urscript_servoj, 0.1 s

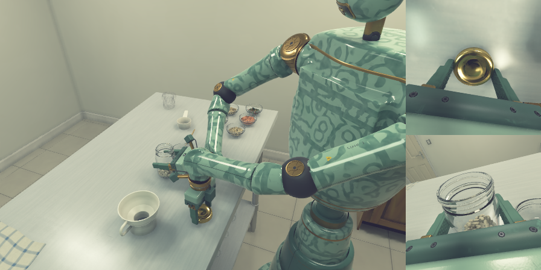R joints 48 41 -92 90 18 -118 -20, 510 -364 69, 72 -67 -19, -68 -73 0, 76. L joints 62 -15 -84 44 -148 94 160, 448 -102 16, 0 -1 -100, -79 -61 1, 72. Torso joints 481. Camera 653 512 729, -28 -79 -54, -93 36 -4
servoj([0.8382, 0.7139, -1.5986, 1.5773, 0.3216, -2.0600, -0.3487]) # right
rq_move(79) # right
servoj([1.0893, -0.2681, -1.4661, 0.7646, -2.5822, 1.6448, 2.7920]) # left
rq_move(88) # left
set_torso([0.481])

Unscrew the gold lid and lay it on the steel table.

servoj([0.8390, 0.7155, -1.5977, 1.5800, 0.3220, -2.0606, -0.3493]) # right
rq_move(103) # right
servoj([1.0896, -0.2699, -1.4663, 0.7608, -2.5819, 1.6442, 2.7908]) # left
rq_move(111) # left
